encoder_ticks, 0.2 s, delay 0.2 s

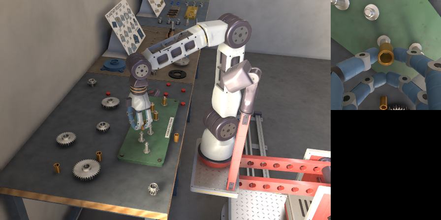R joints -32 -3 113 0 70 -103, 642 207 102, 0 1 -100, -71 71 1, 15, tips 18 -15 147, 18 16 146, -18 6 143, -18 -6 143. Torso joints 185. Base. Camera 403 1161 826, 12 -82 -55, -99 -17 3
1680,2010,3332,2053,2848,878,15,18,-15,147,18,16,146,-18,6,143,-18,-6,143,185,0,0,2048

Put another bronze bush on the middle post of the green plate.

1816,1966,3376,2049,2850,753,1,18,-1,141,18,-4,138,-18,-3,139,-18,3,139,185,0,0,2048
